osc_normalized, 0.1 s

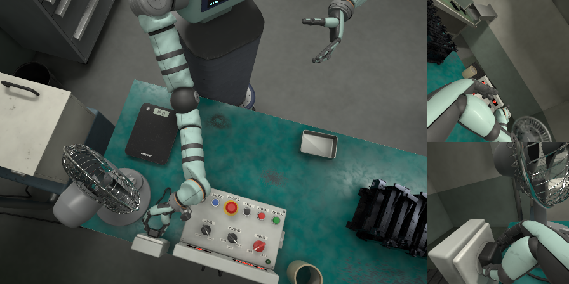R 624 -555 115, 61 -60 -52, -71 -71 -1, 29, tips 11 17 104, 16 59 105, 4 59 105. L 417 66 429, -11 -99 11, -94 14 30, 81, tips 13 10 103, 18 -89 104, 3 -89 105. Camera 692 -367 1082, -24 12 -96, 48 88 -1

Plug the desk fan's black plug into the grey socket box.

[0.001, -0.001, 0.000, 0.000, 0.000, 0.000, 0.58, -0.013, -0.119, 0.025, -0.007, 0.075, 0.019, 0.000, 0.044, 0.013, 0.001, -0.001, 0.000, 0.000, 0.000, 0.000, -1.00, 0.000, 0.000, 0.000, 0.000, 0.000, 0.000, 0.000, 0.000, 0.000]
